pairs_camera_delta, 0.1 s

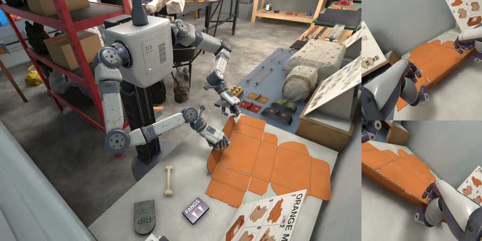R 184 131 962, 27 80 54, 85 7 -53, 12, tips 17 28 106, 17 66 108, 6 44 75, -10 40 66, -21 39 59. L 261 -17 1066, 7 93 36, -72 -21 66, 14, tips 17 -26 106, 17 -67 108, 6 -44 74, -10 -40 66, -21 -39 59. Base. Camera 1555, -5 -76 -65

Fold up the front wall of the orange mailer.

R: position x=+0 y=+0 z=+0 rotation rx=+0.1 ry=+0.1 rz=+0.0 grip=+1 thumb thumb_x=+0 thumb_y=+0 thumb_z=+0 index index_x=+0 index_y=+0 index_z=+0 middle middle_x=+0 middle_y=+0 middle_z=+0 ring ring_x=+0 ring_y=+0 ring_z=+0 little little_x=+0 little_y=+0 little_z=+0 | L: position x=+3 y=+14 z=+16 rotation rx=-1.4 ry=-2.7 rz=-1.7 grip=-3 thumb thumb_x=+0 thumb_y=-3 thumb_z=-1 index index_x=+1 index_y=+3 index_z=-1 middle middle_x=+0 middle_y=+0 middle_z=+0 ring ring_x=+0 ring_y=+0 ring_z=-1 little little_x=+0 little_y=+0 little_z=+0 | base forward=+0 left=+0 turn_left=+0.0
